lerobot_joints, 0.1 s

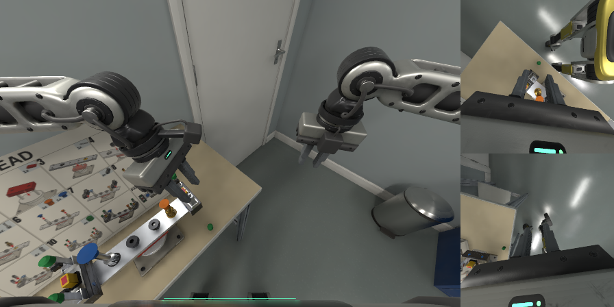R joints 89 56 -84 124 -88 94 83, 361 -200 1051, 0 0 -100, -26 -96 0, 24. L joints 95 51 -92 135 -79 70 -25, 281 90 1054, -10 -33 -94, -96 30 -1, 34. Torso joints 486. Base. Head 0 49. Camera 118 0 1356, 66 0 -75, 0 -100 0
{"right_j1.pos": 88.9, "right_j2.pos": 56.0, "right_j3.pos": -84.3, "right_j4.pos": 123.6, "right_j5.pos": -87.9, "right_j6.pos": 94.4, "right_j7.pos": 82.9, "right_grip.pos": 22, "left_j1.pos": 94.6, "left_j2.pos": 51.5, "left_j3.pos": -92.3, "left_j4.pos": 135.4, "left_j5.pos": -79.0, "left_j6.pos": 70.4, "left_j7.pos": -24.9, "left_grip.pos": 31, "t1.pos": 485.7, "forward.pos": 0.0, "left.pos": 0.0, "turn_left.pos": 0.0, "pan.pos": 0.0, "tilt.pos": 48.8}

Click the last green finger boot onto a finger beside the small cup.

{"right_j1.pos": 88.8, "right_j2.pos": 56.1, "right_j3.pos": -84.4, "right_j4.pos": 123.6, "right_j5.pos": -88.0, "right_j6.pos": 94.3, "right_j7.pos": 82.8, "right_grip.pos": 22, "left_j1.pos": 98.2, "left_j2.pos": 36.4, "left_j3.pos": -94.3, "left_j4.pos": 135.8, "left_j5.pos": -82.7, "left_j6.pos": 77.7, "left_j7.pos": -18.2, "left_grip.pos": 31, "t1.pos": 486.2, "forward.pos": 0.0, "left.pos": 0.0, "turn_left.pos": 0.0, "pan.pos": 0.0, "tilt.pos": 48.7}
